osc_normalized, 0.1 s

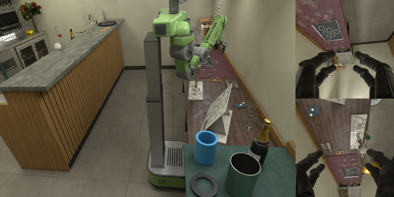R 365 262 488, 3 33 -94, -99 10 0, 99, tips 19 -58 147, 18 58 147, -18 58 147, -18 -58 147. L 58 820 526, 16 68 -71, -97 23 0, 42, tips 18 29 147, 18 -29 147, -18 -28 146, -18 28 146. Base. Camera 53 -1323 1022, -15 83 -53, 99 13 -7

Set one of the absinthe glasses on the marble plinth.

[0.085, -0.107, -0.036, 0.005, 0.001, -0.055, -0.58, 0.000, 0.000, 0.000, 0.000, 0.000, 0.000, 0.000, 0.000, 0.000, 0.000, 0.000, 0.000, 0.000, 0.000, 0.000, 0.000, 0.000, 0.000, 0.33, 0.000, 0.000, 0.000, 0.000, 0.000, 0.000, 0.000, 0.000, 0.000, 0.000, 0.000, 0.000, 0.000, 0.000, 0.000]
